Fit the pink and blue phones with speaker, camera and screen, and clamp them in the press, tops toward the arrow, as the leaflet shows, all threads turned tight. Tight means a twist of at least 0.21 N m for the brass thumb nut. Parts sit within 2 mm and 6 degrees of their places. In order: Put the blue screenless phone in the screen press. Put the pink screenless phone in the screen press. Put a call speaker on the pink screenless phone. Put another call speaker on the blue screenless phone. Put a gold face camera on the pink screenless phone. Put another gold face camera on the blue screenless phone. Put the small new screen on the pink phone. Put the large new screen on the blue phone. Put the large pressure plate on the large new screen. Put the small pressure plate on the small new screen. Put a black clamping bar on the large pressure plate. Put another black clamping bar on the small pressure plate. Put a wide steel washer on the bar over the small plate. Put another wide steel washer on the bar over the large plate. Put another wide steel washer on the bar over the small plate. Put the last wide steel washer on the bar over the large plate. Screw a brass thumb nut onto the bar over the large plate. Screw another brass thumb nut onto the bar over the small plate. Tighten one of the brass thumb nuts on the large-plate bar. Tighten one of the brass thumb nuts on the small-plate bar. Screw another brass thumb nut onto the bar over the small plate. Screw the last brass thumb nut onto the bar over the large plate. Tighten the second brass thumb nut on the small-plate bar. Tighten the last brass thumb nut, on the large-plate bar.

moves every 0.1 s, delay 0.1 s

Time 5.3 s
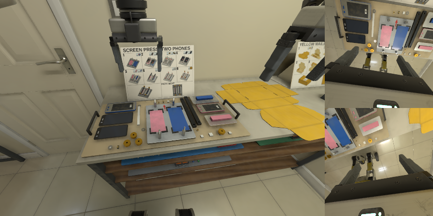C542 R576534313500600500600500504110e609486249 L481539337500600500600500504110e426496292

hold
B500500498
B500500492
B501500484
B501500475
R501500500 L501500500 B502500467
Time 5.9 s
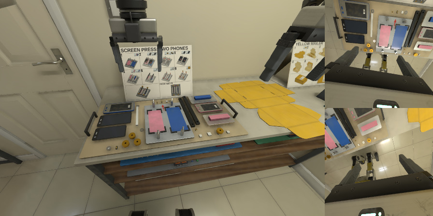C542 R576534313500600500600500504110e609486250 L481539337500600500600500504110e426496292

B502500459
B502500452
B502500445
R500500499 L501500500 B502500439
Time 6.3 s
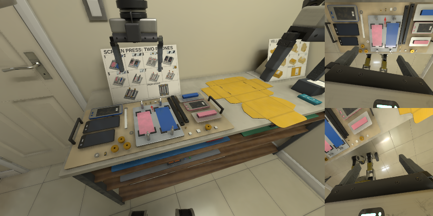C542 R576534313500600500600500504110e609486249 L481539337500600500600500504110e426496292

B503500433
R501500499 B503500429
B503499425
B503499421
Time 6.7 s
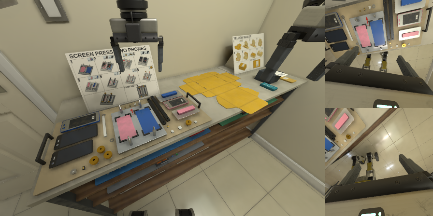C542 R576534313500600500600500504110e609486249 L482539337500600500600500504110e427496292

B504500418
B504500417
B504500416
B503500416
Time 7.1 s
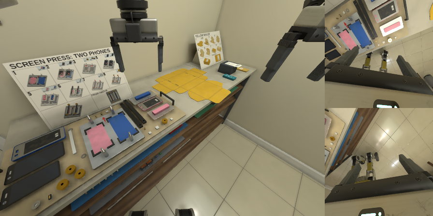C542 R576534313500600500600500504110e610486249 L481539337500600500600500504110e427496292

B503500417
B503499418
B504499421
B503500424
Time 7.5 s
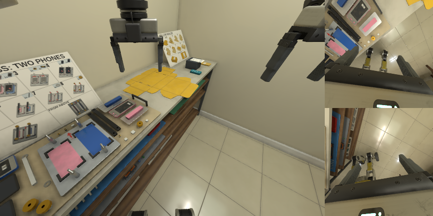C542 R576534313500600500600500504110e610486249 L481539337500600500600500504110e427496292

B503500429
B503500433
B503500439
B502500445
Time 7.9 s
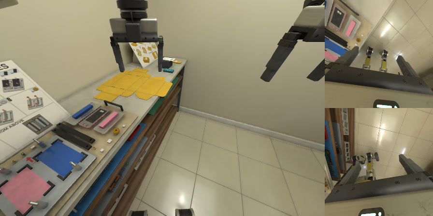C542 R576534313500600500600500504110e610486249 L481539337500600500600500504110e427497292

R499500500 B502500452
B502500459
L499500500 B501500467
B501500474
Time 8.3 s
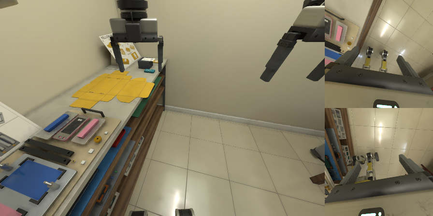C542 R576534313500600500600500504110e609486249 L481539337500600500600500504110e426497292

B501500483
R499500501 L499500500 B501500491
B504500498
B514500500
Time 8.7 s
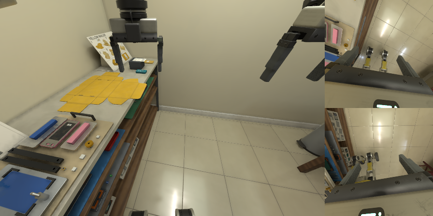C542 R576534313500600500600500504110e609486249 L481539337500600500600500504110e426496292

R500500501 B522500501
B520500500
B509500501
B501500505
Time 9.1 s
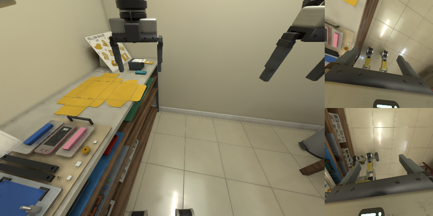C542 R576534313500600500600500504110e609486249 L481539337500600500600500504110e426496291

B499500513
B500500521
R499501502 L499501502 B501500529
B501500536
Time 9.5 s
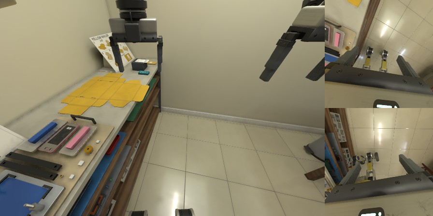C542 R576534313500600500600500504110e609486249 L481539337500600500600500504110e426496292

B502500543
L499500500 B502500550
B503500557
R499500500 B503500562
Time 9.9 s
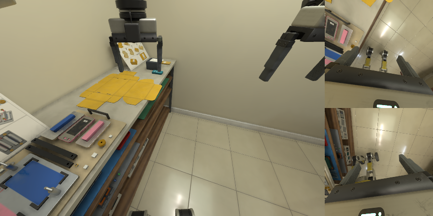C542 R576534313500600500600500504110e609486250 L481539337500600500600500504110e426497292

B503500567
B502500572
B503500576
L499500500 B503501579
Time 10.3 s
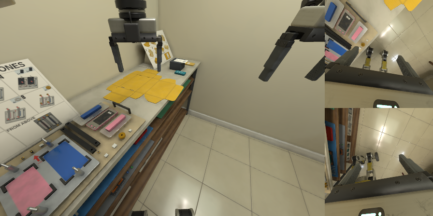C542 R576534313500600500600500504110e609486250 L481539337500600500600500504110e426497292

R500500501 B503501581
B503500583
B503500584
B504500585
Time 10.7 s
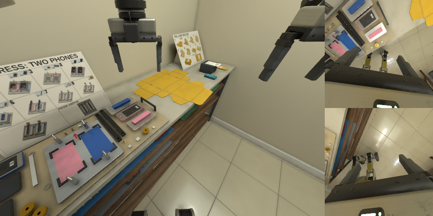C542 R576534313500600500600500504110e609486250 L481539337500600500600500504110e426497292

B504500585
B503500583
B503501581
B503500579
